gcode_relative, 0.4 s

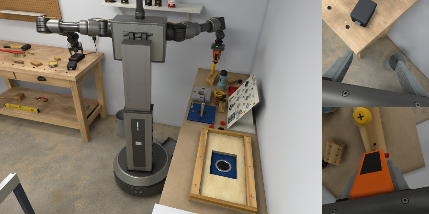R 538 -622 228, 3 -2 -100, 37 93 0, 42. L 332 604 274, 52 21 -82, 43 -90 4, 80. Base. Camera -1551 -258 1064, 82 5 -56, 8 -100 2

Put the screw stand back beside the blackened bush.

T1 G91 G1 X0.2 Y0.0 Z-40.8 A0.0 B0.0 C0.0 S31.7
